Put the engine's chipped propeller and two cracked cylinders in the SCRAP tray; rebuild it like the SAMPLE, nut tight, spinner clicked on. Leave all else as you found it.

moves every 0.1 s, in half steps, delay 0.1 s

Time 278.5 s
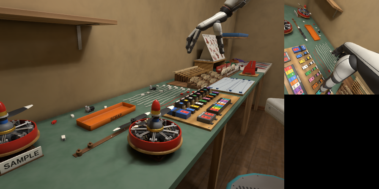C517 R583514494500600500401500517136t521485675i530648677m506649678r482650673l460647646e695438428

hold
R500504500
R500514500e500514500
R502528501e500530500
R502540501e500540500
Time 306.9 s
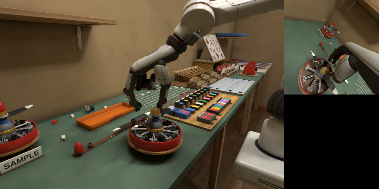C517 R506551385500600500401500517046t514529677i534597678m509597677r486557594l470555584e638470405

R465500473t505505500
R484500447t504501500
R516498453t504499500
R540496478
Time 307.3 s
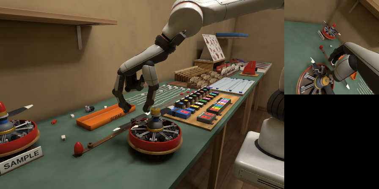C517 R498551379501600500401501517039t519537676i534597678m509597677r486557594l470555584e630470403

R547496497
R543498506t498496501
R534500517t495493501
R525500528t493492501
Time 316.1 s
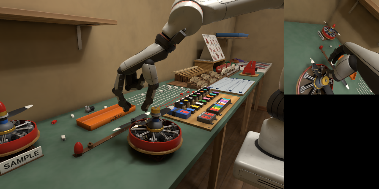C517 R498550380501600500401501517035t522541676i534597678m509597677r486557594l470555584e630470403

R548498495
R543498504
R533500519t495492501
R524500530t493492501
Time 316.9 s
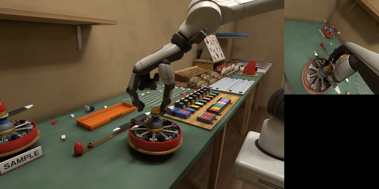C517 R509550382500600500402500517049t520527678i534597678m509597677r486557594l470555584e641470405

R457498515t500509499
R456500502t503508499
R467500474t504504500
R487498446t504500500
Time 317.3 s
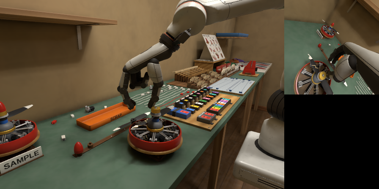C517 R500550385501600500401501517039t516536676i534597678m509597677r486557594l470555584e633470404

R516496453t504498500
R538498477
R547496497
R543498506t498496501
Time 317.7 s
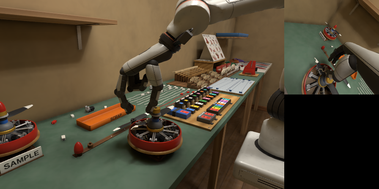C517 R502550376500600500401500517037t523539676i534597678m509597677r486557594l470555584e633470403

R534500517t495493502
R525502528t493494501
R510502537t492499500
R495502537t493503499
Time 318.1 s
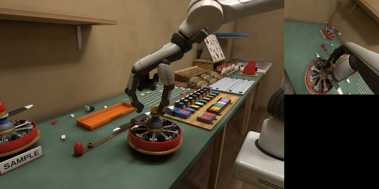C517 R509549378500600500402500517045t525531677i534597678m509597677r486557594l470555584e641470405

R481500530t496506499
R469500523t500508499
R457500515t503508500
R455500504t505506500
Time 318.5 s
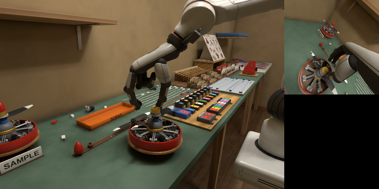C517 R506550385500600500401500517043t515533676i534597678m509597677r486557594l470555584e639470405

R467498474t504502500
R484498447t503499500
R515498455
R538498477t501498500
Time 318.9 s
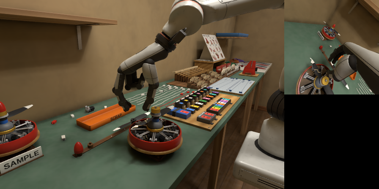C517 R498550381501600500401501517038t520538676i534597678m509597677r486557594l470555584e630470403

R547496497
R542498505
R531500518t495496500
R526500526t494498500
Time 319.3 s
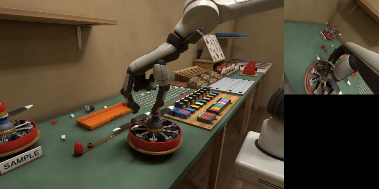C517 R506549376499600500402499517039t526537676i534597678m509597677r486557594l470555584e638470405

R529500521t492501500
R532500506
R522500500t499503500
Rt502501500
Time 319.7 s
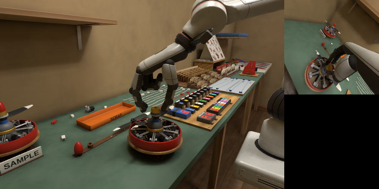C517 R512550379500600500401500517041t519535677i534597678m509597677r486557594l470555584e644470406

R502498501
R502498501
Rt501503500i500499500m500498500
Rt501509500i500493500m500492500
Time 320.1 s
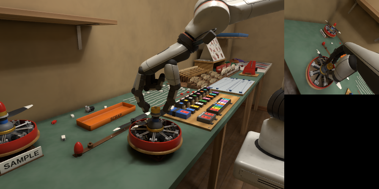C517 R513550379500600500401500517040t520536677i534597678m509597677r486557594l470555584e645470407

Rt501512500i500489500m500489500
Rt500506500i500490500m500490500
Rt500503499i500499500m500499500r500501499
Rt500508497i499501499m500499498r500501496l500501497
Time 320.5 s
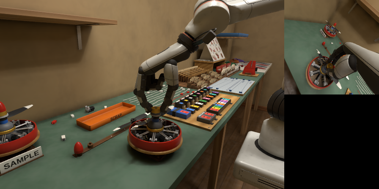C517 R513550379500600500401500517022t522545677i534587678m509588678r486557594l470555584e645470407

Rt501513496i499498498m499497497r500500496l501500496
Rt501510497i499497499m499495498r500500496l501501496
Rr500500496l501501496
R501496503t500509498r500501496
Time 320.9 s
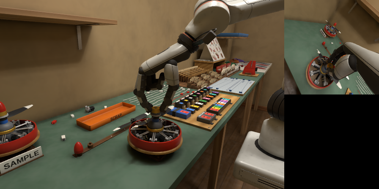C517 R514550379500600500401500517020t522547676i533588677m508588677r486557590l470556580e645470407

R501494503i500496499r500501496l500501497
R501492503m500495498r500501496l500501497
R502488501t500510497r500501496l500501497
R502482501t500508498i499497500m500496499r500501496l500501497
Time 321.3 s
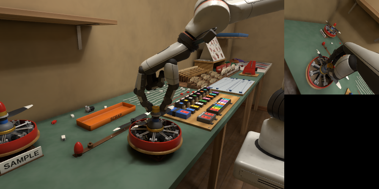C517 R514549379500600500401500517020t522547676i533587677m508588677r486558585l470558577e645470407

R502476501t500507499i499498500l500501497
R501474503t500506499r499502498
R502476501
R502484501t500508498i500497499r499502499
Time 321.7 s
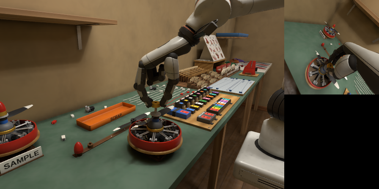C517 R514545379500600500401500517020t522547676i533588678m508588678r486559580l469559572e645470407

Rt500509497i500496498m500495498
Rt500510497m500494498
Ri499496499
R499496502t500510497i499495499
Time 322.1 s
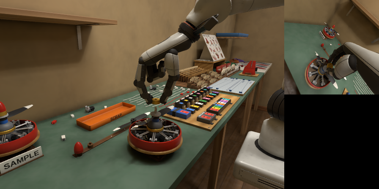C517 R514543379500600500401500517019t521547676i534587677m508588678r485561580l469559572e646470407

R485486502500502500500
R466480502500504500500
R447502502500506500500
R434532503500510500500
